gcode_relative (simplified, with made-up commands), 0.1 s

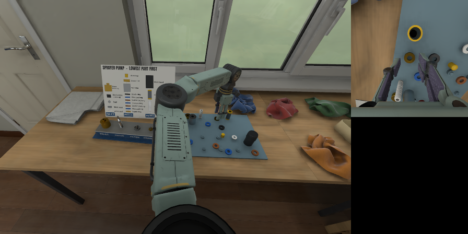R 864 -95 784, 0 0 -100, -91 -41 0, 44. Base. Camera 236 18 1319, 70 16 -69, 22 -98 0

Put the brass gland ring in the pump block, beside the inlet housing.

G91 G1 X0.3 Y-0.1 Z-0.5
